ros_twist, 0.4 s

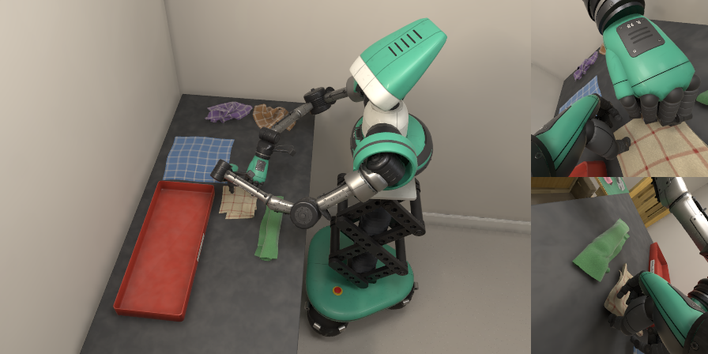R 473 86 875, 31 1 -95, -1 100 1, 19, tips 15 23 124, 15 71 126, 7 43 75, -10 40 65, -21 39 59. L 556 81 875, 0 0 -100, -1 100 0, 20, tips 15 -22 124, 15 -71 125, 7 -44 74, -10 -40 65, -22 -39 59. Base. Camera 272 1253 2229, 9 -67 -74, -99 -13 0

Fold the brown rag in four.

right_twist: {linear: {x: 0.001, y: -0.046, z: 0.044}, angular: {x: 0.00, y: 0.00, z: 0.00}}
right_gripper: {position: 0.025}
right_thumb: {thumb_x: 0.000, thumb_y: -0.004, thumb_z: 0.000}
right_index: {index_x: 0.000, index_y: 0.007, index_z: 0.000}
right_middle: {middle_x: 0.000, middle_y: 0.000, middle_z: 0.000}
right_ring: {ring_x: 0.000, ring_y: 0.000, ring_z: 0.000}
right_little: {little_x: 0.000, little_y: 0.000, little_z: 0.000}
left_twist: {linear: {x: 0.001, y: -0.043, z: 0.043}, angular: {x: 0.00, y: 0.00, z: 0.00}}
left_gripper: {position: 0.026}
left_thumb: {thumb_x: 0.000, thumb_y: 0.006, thumb_z: 0.000}
left_index: {index_x: 0.000, index_y: -0.009, index_z: 0.000}
left_middle: {middle_x: 0.000, middle_y: 0.000, middle_z: 0.000}
left_ring: {ring_x: 0.000, ring_y: 0.000, ring_z: 0.000}
left_little: {little_x: 0.000, little_y: 0.000, little_z: 0.000}
cmd_vel: {linear: {x: 0.000, y: 0.000}, angular: {z: 0.000}}
